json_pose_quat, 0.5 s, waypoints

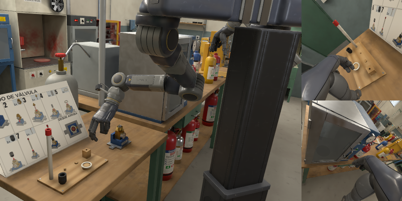R 498 -320 454, 0 0 -100, 100 0 0, 96, tips 15 -12 123, 21 106 124, 4 106 125, -13 107 122, -28 104 102. L 331 325 118, 2 0 -100, 64 -77 1, 56, tips 15 -11 124, 24 -82 125, 6 -82 125, -10 -41 64, -21 -39 59. Base. Camera -598 495 596, 88 -36 -32, -36 -93 8
{"right": {"position": [0.498, -0.320, 0.454], "rotation": [0.002, -0.707, -0.707, 0.000], "gripper": 0.096, "thumb": [0.015, -0.012, 0.123], "index": [0.021, 0.106, 0.124], "middle": [0.004, 0.106, 0.125], "ring": [-0.013, 0.107, 0.122], "little": [-0.028, 0.104, 0.102]}, "left": {"position": [0.331, 0.325, 0.118], "rotation": [0.001, 0.940, 0.341, 0.008], "gripper": 0.056, "thumb": [0.015, -0.011, 0.124], "index": [0.024, -0.082, 0.125], "middle": [0.006, -0.082, 0.125], "ring": [-0.010, -0.041, 0.064], "little": [-0.021, -0.039, 0.059]}, "base": [0.000, 0.000, 0.000]}

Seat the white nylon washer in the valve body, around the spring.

{"right": {"position": [0.499, -0.320, 0.454], "rotation": [0.001, -0.707, -0.707, 0.000]}, "left": {"position": [0.267, 0.389, 0.060], "rotation": [0.000, 0.940, 0.341, 0.003], "ring": [-0.010, -0.040, 0.066]}}
